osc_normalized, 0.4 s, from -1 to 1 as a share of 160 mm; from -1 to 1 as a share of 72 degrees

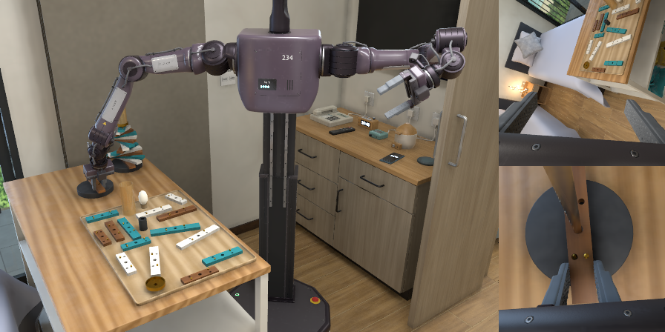R 59 -739 47, -29 -25 -92, -65 76 0, 29. L 387 332 537, 20 -84 -50, -55 33 -77, 110. Base. Camera 1786 100 951, -91 -11 -41, -12 99 0

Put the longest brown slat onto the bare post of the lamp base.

[-0.001, -0.001, -0.034, 0.000, 0.000, 0.000, 1.00, 0.001, 0.001, -0.001, 0.000, 0.000, 0.000, -1.00, 0.000, 0.000, 0.000]
